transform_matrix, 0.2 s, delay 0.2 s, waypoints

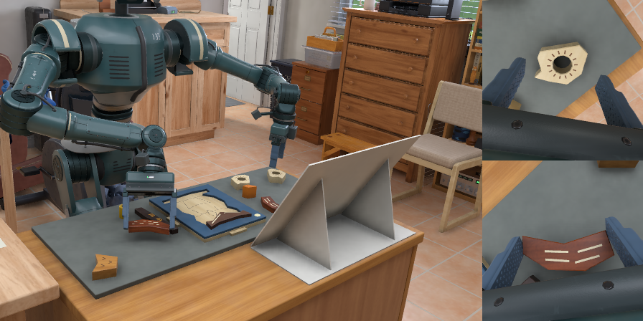R 519 -202 59, 52 -34 -78, -53 -85 1, 94. L 395 331 81, -6 -3 -100, -53 85 0, 82. Base. Camera 1456 -781 633, -69 63 -35, 65 76 7
right matrix: 0.667 -0.534 0.519 0.519 -0.412 -0.845 -0.340 -0.202 0.620 0.013 -0.784 0.059; gripper: 0.094
left matrix: -0.848 -0.528 -0.055 0.395 -0.527 0.849 -0.034 0.331 0.065 0.000 -0.998 0.081; gripper: 0.082
base: 0.000 0.000 0.000

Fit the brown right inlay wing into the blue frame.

right matrix: 0.758 -0.268 0.595 0.509 -0.202 -0.963 -0.178 -0.179 0.620 0.015 -0.784 0.061; gripper: 0.084
left matrix: -0.842 -0.537 -0.059 0.396 -0.536 0.844 -0.039 0.331 0.071 -0.001 -0.997 0.081
